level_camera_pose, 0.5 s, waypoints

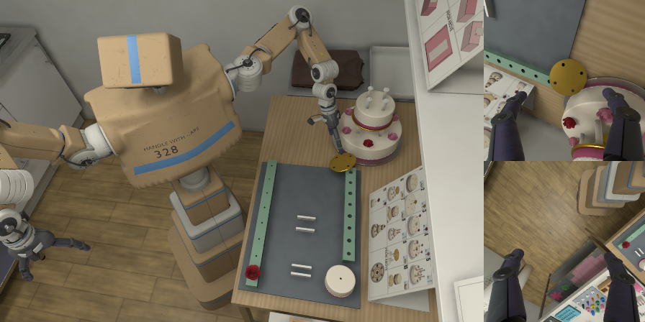R -556 836 329, 0 100 0, 88 0 48, 126, tips 0 -74 146, 0 74 147. L 248 1175 915, 22 94 -28, -11 31 95, 124, tips 0 71 146, 0 -70 147. Base. Camera 1322, -9 81 58, 99 11 0
R361709332500600500588500548126t500500500i500500500 L562794479522594472489531595124t500500500i500500500 B500500500

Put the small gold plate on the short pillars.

L567814476521593471487532594124
